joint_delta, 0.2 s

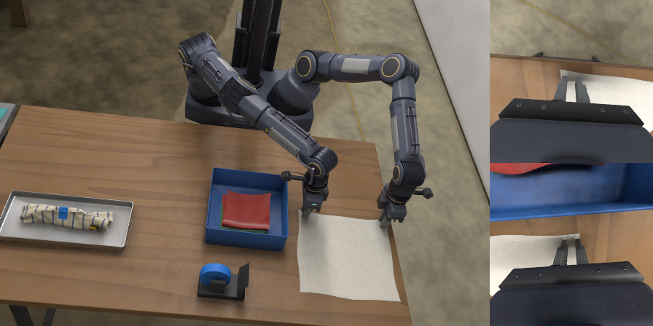R joints -28 86 36 34 -53 82 -38, 551 184 19, 0 0 -100, -100 0 0, 15. L joints 31 48 17 66 -35 65 -95, 558 427 18, 0 0 -100, 100 0 0, 15. Torso joints 416. Base. Camera 1533 -121 1248, -68 7 -73, -3 99 12

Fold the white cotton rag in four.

R500508498491499497496500 L501506498500498493501500 B500500500
